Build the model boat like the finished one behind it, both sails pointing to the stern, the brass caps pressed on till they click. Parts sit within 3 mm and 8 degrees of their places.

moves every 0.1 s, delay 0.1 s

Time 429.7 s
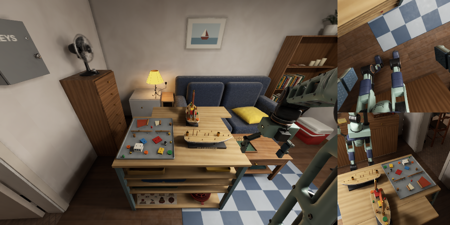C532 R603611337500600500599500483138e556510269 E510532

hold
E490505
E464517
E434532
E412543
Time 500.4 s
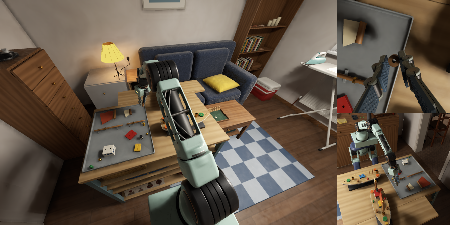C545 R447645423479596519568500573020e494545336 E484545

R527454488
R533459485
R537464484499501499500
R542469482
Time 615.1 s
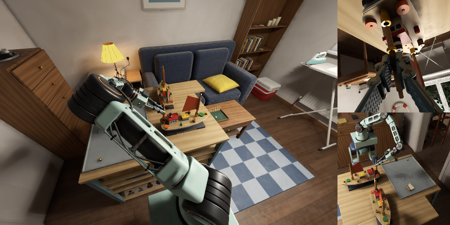C545 R488626379576565501499500600010e458543303 E484545

R499506500
R500507500
R500507500
R500509500
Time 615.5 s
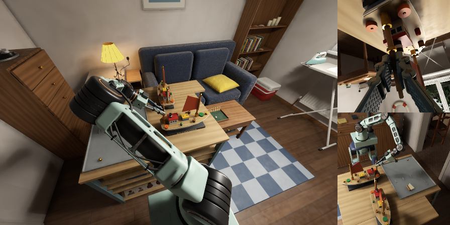C545 R488629380577564500499501600010e457545304 E484545

R500512500
R500513500
R500511500
R500508500
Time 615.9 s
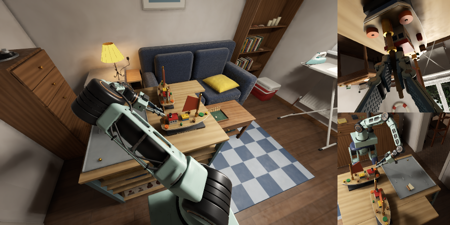C545 R488634379577564500499501600010e457547305 E484545

R500505500
R500503500
R500502500
hold
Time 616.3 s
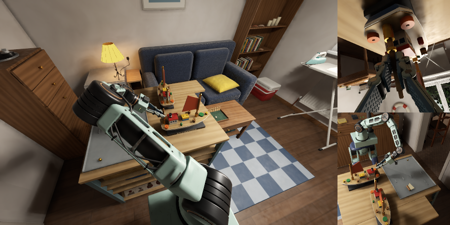C545 R488636379577564500499501600010e456549306 E484545

hold
R500500500500500500517
hold
hold
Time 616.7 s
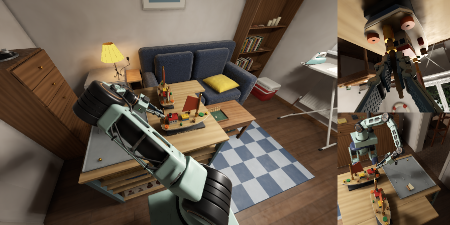C545 R488636379577564500499501600015e456549306 E484545

hold
hold
hold
R493494500
R485488501500501501500
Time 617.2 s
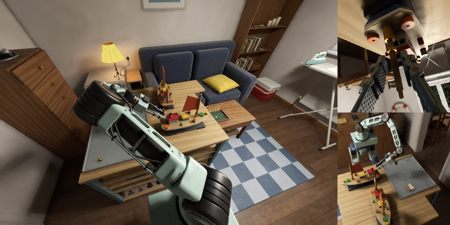C545 R488636379577564500499501600028e456549306 E484545

R474485504500503505500
R469487508500506509506
R468493512501508512500
R471500514501510514511
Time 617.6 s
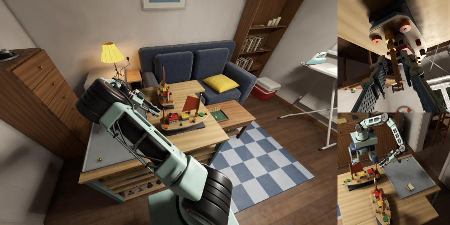C545 R476630382570571496505500600033e459549310 E484545

R473504514501511515500
R475504514502511515507
R477504513503511515500
R478505512504511515505
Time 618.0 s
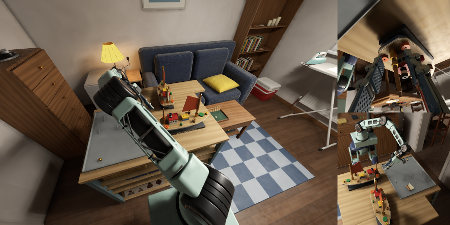C545 R464631388552584488520501598046e464552319 E484545

R479505512505511515500
R480505512505510515504e508496505
R480504512506510515500
R481504512506511515504
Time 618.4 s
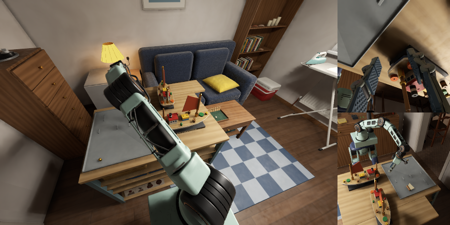C545 R456633392534593487534501594055e467551322 E484545

R481504511507511515500
R483505511507510514504
R482505511508510513500
R482506511508511513504
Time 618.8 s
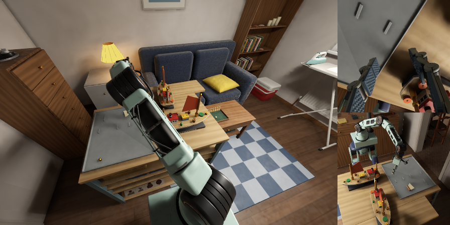C545 R447635398509599494550501586063e471545321 E484545

R482505511509510513500
R483505512510510512504
R482505511510511512500
R482506511510511511504
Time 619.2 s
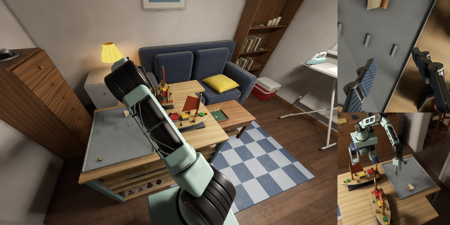C545 R439638403490599507563500577072e473540318 E484545

R483506511511510511500
R483506512512510511500
R483507512512511510500
R482508512512511510500
